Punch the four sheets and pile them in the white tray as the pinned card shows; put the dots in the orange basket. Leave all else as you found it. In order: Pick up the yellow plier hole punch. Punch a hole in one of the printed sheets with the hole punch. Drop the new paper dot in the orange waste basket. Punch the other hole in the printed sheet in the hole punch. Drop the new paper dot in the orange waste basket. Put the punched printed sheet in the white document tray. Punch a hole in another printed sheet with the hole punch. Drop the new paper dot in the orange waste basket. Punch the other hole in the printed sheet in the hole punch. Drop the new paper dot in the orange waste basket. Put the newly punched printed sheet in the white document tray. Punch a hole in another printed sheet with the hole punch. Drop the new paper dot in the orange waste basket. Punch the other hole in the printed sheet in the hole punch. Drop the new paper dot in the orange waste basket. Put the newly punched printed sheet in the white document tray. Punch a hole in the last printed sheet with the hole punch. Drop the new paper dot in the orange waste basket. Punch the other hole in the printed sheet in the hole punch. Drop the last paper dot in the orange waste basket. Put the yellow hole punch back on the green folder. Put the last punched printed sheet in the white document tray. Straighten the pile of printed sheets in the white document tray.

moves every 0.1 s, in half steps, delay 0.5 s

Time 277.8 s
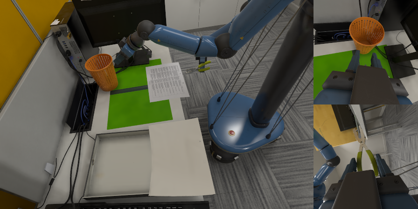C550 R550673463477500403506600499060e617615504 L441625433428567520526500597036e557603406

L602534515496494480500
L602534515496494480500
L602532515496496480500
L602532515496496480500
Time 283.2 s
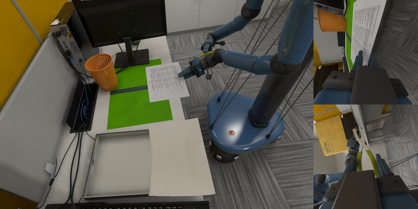C550 R559675490461500408506600498060e618615504 L515670442411544490544590504018e610615387

L500496500501498498500
L492474498501498484500
L482448497503500470500
L476434495503500461500
L473430494503500461500
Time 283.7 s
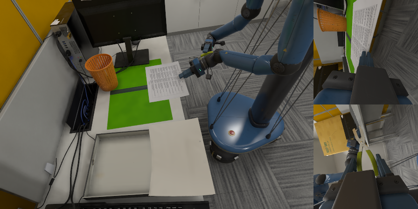C550 R559675490461500408506600498060e618615504 L515671442411544490544590504002e610615387

L468430494503500461500
L462428495503500461500
L454426492503500463500
L450426487502498467500
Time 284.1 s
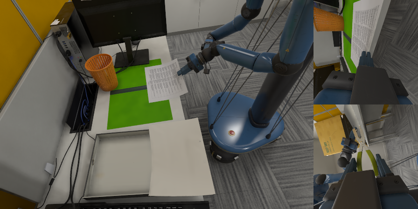C550 R559675490461500408506600498060e618615504 L512663441419558490558581507002e611614387

L445424481503492470500
L441424476504488474500
L437428466505482476500
L433434459506476481500
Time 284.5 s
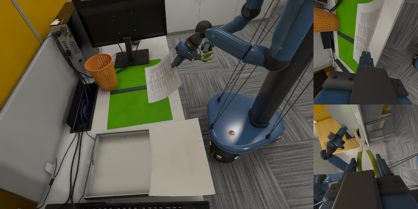C550 R559675490461500408506600498060e618615504 L505647440439579493579561509002e605615395

L430448449507468485500
L427462438509462490500
L425472431512456493500
L426476427514454496500
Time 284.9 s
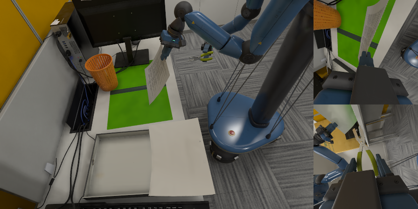C550 R559675490461500408506600498060e618615504 L492630435458591493589542517002e584613407

L427478425515452498500
L431480426515450498500
L441482426515450498500
L453482427515450498500
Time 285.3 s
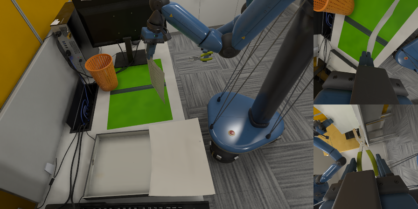C550 R559675490461500408506600498060e618615504 L474619420471595491584530546002e558603409

L468484427515450498500
L478486428515450500500
L488488429515450500500
L493490433515450500500
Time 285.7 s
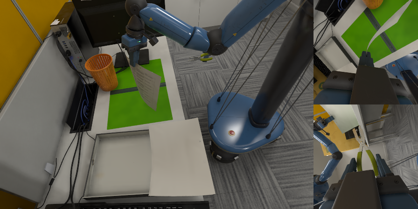C550 R559675490461500408506600498060e618615504 L461615406476597492564522574002e547596404

L498490432515450500500
L502492432515450500500
L504492432515448500500
L506492433515448500500
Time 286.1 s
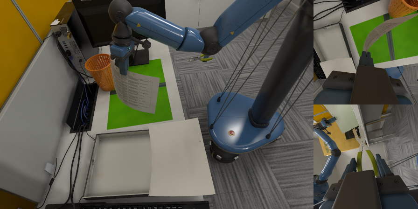C550 R559675490461500408506600498060e618615504 L454612389480598495531512594002e539589396

L510494432515450500500
L512496433514450502500
L516496434512448502500
L522496436512448502500
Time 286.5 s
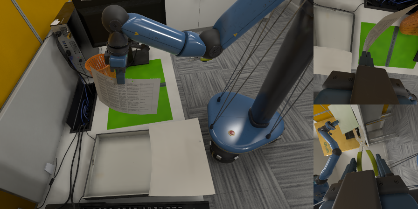C550 R559675490461500408506600498060e618615504 L454610374481598498493500600002e537587388

L524498434511450504500
L526500435511450504500
L528500435512448502500
L531500434512448502500
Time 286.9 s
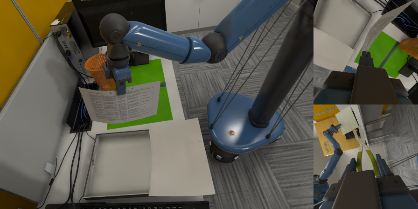C550 R559675490461500408506600498060e618615504 L457609359480598502455489589002e538586379

L531500434510448503500
L530502436510448503500
L535506440511450505500
L540510445512454508500
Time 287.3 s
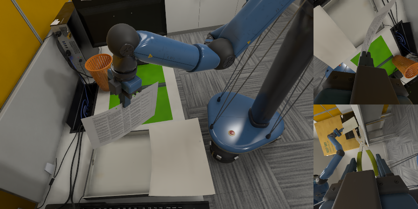C550 R559675490461500408506600498060e618615504 L463609343477597502422480559002e543587371

L545518455510460509500
L548530467507468512500
L548544481505482518500
L544552493502494520500
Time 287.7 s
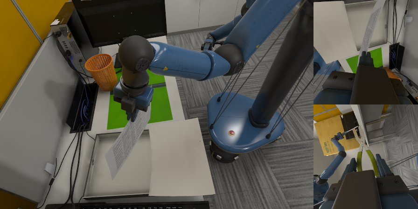C550 R559675490461500408506600498060e618615504 L470609330474597500407475527002e546589366

L544556499500498521500
L547556502499500523500
L552554501499500525500
L554552500501500525500
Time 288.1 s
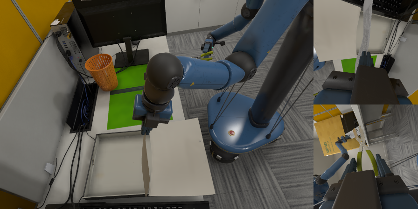C550 R559675490461500408506600498060e618615504 L480615322465594499406465498002e556595364

L554550500501500525500
L554546502499500525500
L552542501499500525500
L548540500499500523500
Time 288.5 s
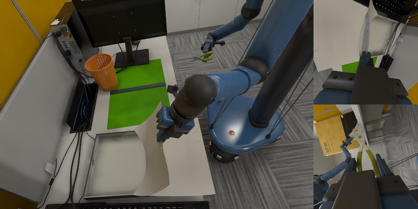C550 R559675490461500408506600498060e618615504 L492629322448585498415448497002e577608373

L546536500500500521500
L544532501500500521500
L542530500499500523500
L542530500499500523500
